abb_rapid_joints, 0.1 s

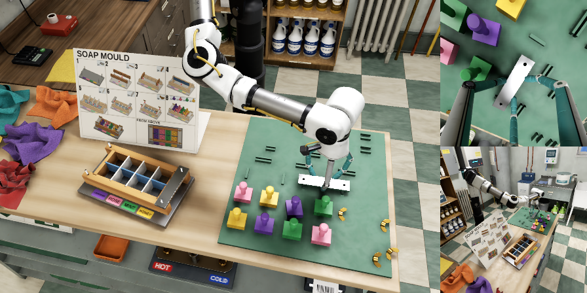R joints 50 39 -47 66 -124 90 71, 611 -298 28, 0 0 -100, -57 82 0, 49, tips 0 -25 201, 29 17 200, -29 17 199. Torso joints 498. Base. Camera 899 -878 914, -51 39 -76, 66 75 -6
MoveAbsJ [49.8,38.8,-46.9,65.8,-123.9,89.7,70.6], vmax, fine, tool0;
g_MoveTo 48.6;
Set_thumb [0.0,-24.5,200.5];
Set_index [29.2,16.9,200.0];
Set_middle [-29.1,17.3,199.3];
Set_torso [497.9];
Set_base [0.0,0.0,0.0];

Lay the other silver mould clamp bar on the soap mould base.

MoveAbsJ [51.0,39.8,-46.5,68.0,-123.0,92.1,71.5], vmax, fine, tool0;
g_MoveTo 33.7;
Set_thumb [0.0,-9.2,196.5];
Set_index [27.4,5.6,198.7];
Set_middle [-27.1,6.3,197.9];
Set_base [0.2,-0.1,0.0];
